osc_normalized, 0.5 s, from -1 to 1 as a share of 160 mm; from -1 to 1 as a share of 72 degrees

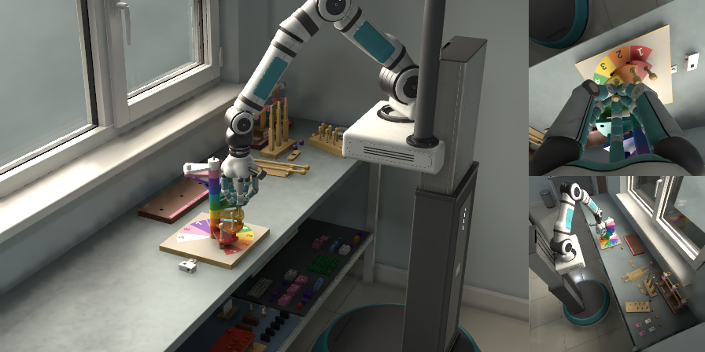R 420 365 877, 2 0 -100, 97 26 2, 8, tips 0 -14 146, 12 -4 147, 7 9 146, -7 9 146, -12 -4 147. Base. Camera -553 2126 1865, 41 -81 -41, -89 -45 0

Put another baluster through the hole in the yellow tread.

[-0.002, 0.000, -0.001, 0.000, 0.000, 0.000, 0.87, 0.000, -0.059, 0.026, 0.094, -0.022, 0.050, 0.042, 0.054, 0.038, -0.049, 0.072, 0.045, -0.094, -0.022, 0.050, 0.000, 0.000, 0.000]
